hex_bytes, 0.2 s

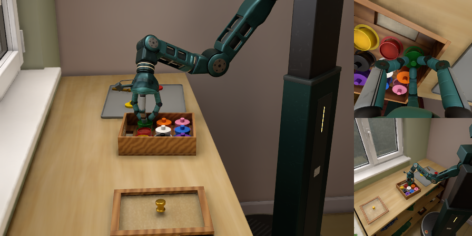R -109 645 1608, -1 100 -1, 13 1 99, 22, tips 0 -19 153, 17 10 153, -16 9 152. Base. Camera 710, 0 37 93, 100 0 0

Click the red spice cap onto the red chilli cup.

80281A799800800800DAF800800800800800800800800800800800800
